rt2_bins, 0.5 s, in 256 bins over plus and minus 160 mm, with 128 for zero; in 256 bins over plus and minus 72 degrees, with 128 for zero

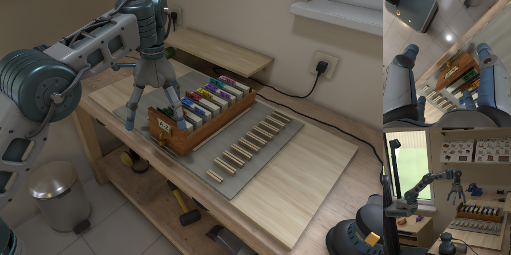R 670 -99 169, -4 -4 -100, 99 -16 -4, 150, tips 0 -93 157, 96 0 156, 0 76 163, -96 0 156. Base. Camera 242 -495 604, 63 42 -65, 56 -83 2

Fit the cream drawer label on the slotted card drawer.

0 78 136 154 132 124 128 0 128 128 128 128 128 128 128 139 124 128 128 128 128 128 128
